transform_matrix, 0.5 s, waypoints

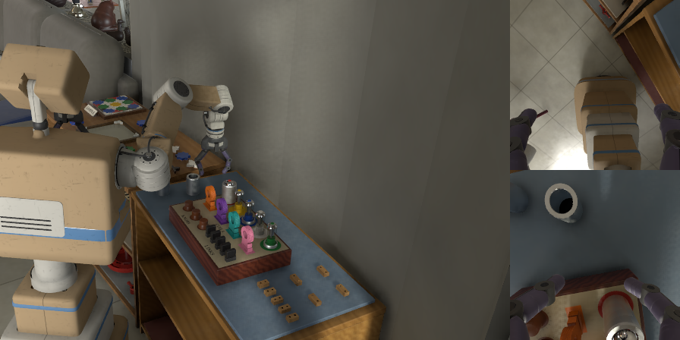R 512 -394 151, 8 2 -100, 31 -95 0, 66, tips 0 -42 146, 0 41 146. L 404 70 255, 0 0 -100, 0 -100 0, 126, tips 0 75 146, 0 -74 147. Base. Camera -1255 -582 1079, 89 2 -46, 5 -100 6
right matrix: 0.946 0.314 0.079 0.512 0.313 -0.949 0.025 -0.394 0.083 0.001 -0.997 0.151; gripper: 0.066; thumb: 0.000 -0.042 0.146; index: 0.000 0.041 0.146
left matrix: 1.000 0.000 -0.001 0.404 0.000 -1.000 0.002 0.070 -0.001 -0.002 -1.000 0.255; gripper: 0.126; thumb: 0.000 0.075 0.146; index: 0.000 -0.074 0.147
base: 0.000 0.000 0.000

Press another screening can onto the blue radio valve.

right matrix: 0.978 0.031 0.208 0.590 0.031 -1.000 0.007 -0.310 0.208 0.000 -0.978 0.104; gripper: 0.067
left matrix: 1.000 0.000 -0.003 0.404 0.000 -1.000 0.001 0.070 -0.003 -0.001 -1.000 0.255
